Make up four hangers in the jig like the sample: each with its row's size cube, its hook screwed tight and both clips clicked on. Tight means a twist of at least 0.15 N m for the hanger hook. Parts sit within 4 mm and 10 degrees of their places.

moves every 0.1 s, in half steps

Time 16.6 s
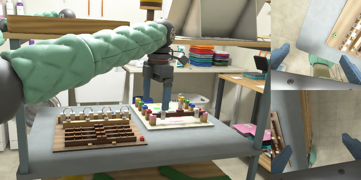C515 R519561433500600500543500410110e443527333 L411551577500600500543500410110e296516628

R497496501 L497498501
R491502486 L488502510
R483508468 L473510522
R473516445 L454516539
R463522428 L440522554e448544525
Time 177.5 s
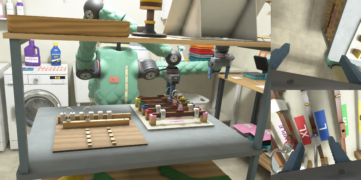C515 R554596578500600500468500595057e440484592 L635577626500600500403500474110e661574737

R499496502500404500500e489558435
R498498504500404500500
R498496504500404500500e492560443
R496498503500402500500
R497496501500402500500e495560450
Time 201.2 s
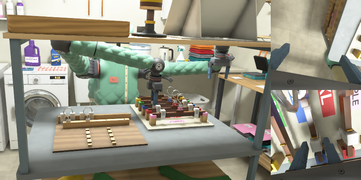C515 R531607573500600500526500403034e408526557 L635577626500600500403500474110e661574737

R491458500
R461464493500504500500e468492505
R426480486500508500500e434498505
R406496481501510498500e416508505
R398506479501512498500e409514506
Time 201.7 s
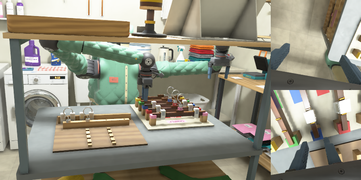C515 R515601569501600500520500402034e393523560 L635577626500600500403500474110e661574737

R395510480500512500500e408520507
R395512480499512502500e409520513
R398510479499512502500e409522517
R398510479500512500500e407524521
R396510479500512500500e407526525
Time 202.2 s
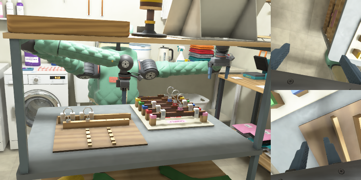C515 R487605563501600500508500400034e364528565 L635577626500600500404500474110e661574737

R394510478500512500500e410530529
R393512479501512503500e411532532
R395512480501512503500e413532535
R393512479500512500500e409536542
R396510479500512500500e415536545
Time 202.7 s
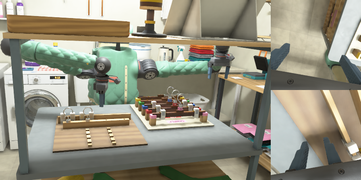C515 R458609557501600500497500400034e336537577 L635577626500600500403500474110e661574737

R396510479500512500500e417538549
R394512478499512502500e421542551
R393512479499512502500e423544554
R398514479500512500500e431546554
R410516482500510500500e443542547
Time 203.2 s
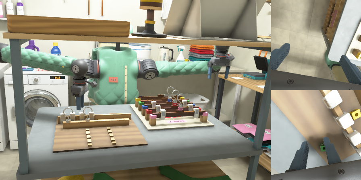C515 R430613551501600500485500401034e313549593 L635577626500600500404500474110e661575737

R428522487500508500500e458536536
R459526492499504502500e481522515
R485526499
R497516501
hold
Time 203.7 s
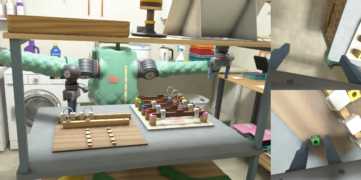C515 R423619549500600500483500401034e306555599 L635577625500600500403500474110e661574737

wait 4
R499498502
hold
R499498502
hold
hold
R499500502
R499504502
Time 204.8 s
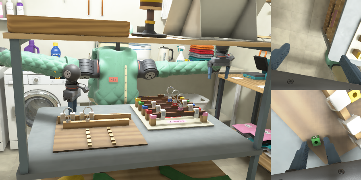C515 R423619549500600500483500401034e307555598 L635577626500600500403500474110e661574737

R499508502
R497508501
R497508501
R497510501
R499510502
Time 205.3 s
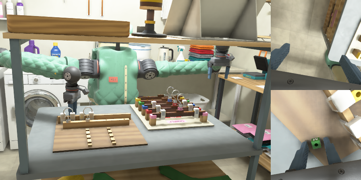C515 R423622549500600500483500401034e307556598 L635577626500600500403500474110e661574737

R499510502
hold
R497500501
hold
hold
R497498501500500500466
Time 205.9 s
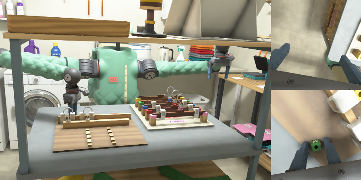C515 R423623549500600500483500401034e307556598 L635577626500600500403500474110e661574737

R496498500
hold
hold
hold
R503478504500502500500
